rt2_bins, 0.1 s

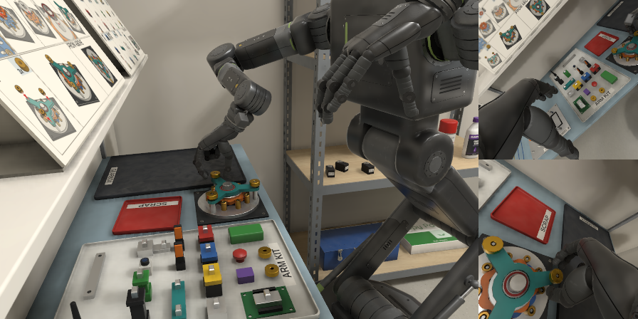R 388 -188 794, -1 0 -100, 88 -48 0, 38, tips 14 20 125, 24 73 125, 8 73 125, -10 41 62, -22 39 57. L 302 262 1053, -1 0 -100, -91 41 1, 96, tips 15 12 123, 21 -106 124, 4 -106 125, -13 -107 122, -28 -104 102. Base. Camera 648 648 1185, -34 -86 -38, -92 38 -4

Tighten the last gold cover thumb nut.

0 128 128 130 128 128 128 156 128 128 128 128 128 128 128 128 128 128 128 128 128 128 128 128 128 128 128 128 128 0 128 128 128 128 128 128 128 128 128 128 128 128 128 128 128 128 128 128
